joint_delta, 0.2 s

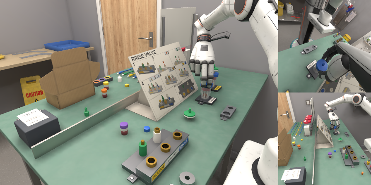R joints 48 49 60 -42 136 148, 443 -408 104, -4 -2 -100, -40 91 0, 49, tips 22 31 177, 34 103 178, 9 100 177, -15 61 79, -31 59 72. Torso joints 515. Base. Camera 129 447 452, 60 -68 -42, -76 -65 -3

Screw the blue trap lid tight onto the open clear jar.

R533488523616437651485t503527494i498484497m500491497r500500500l501500500 B500500500
